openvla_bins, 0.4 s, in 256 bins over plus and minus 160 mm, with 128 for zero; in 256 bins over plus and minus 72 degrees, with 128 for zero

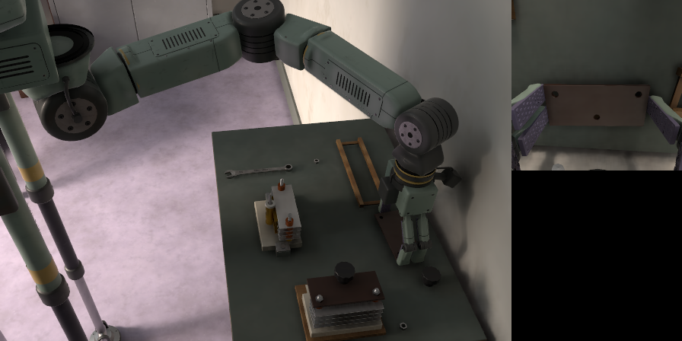R 253 113 945, 1 73 69, -20 -67 71, 107. Base. Camera 1528, -1 -73 -69

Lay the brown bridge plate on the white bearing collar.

116 106 111 128 145 143 219 128 128 128
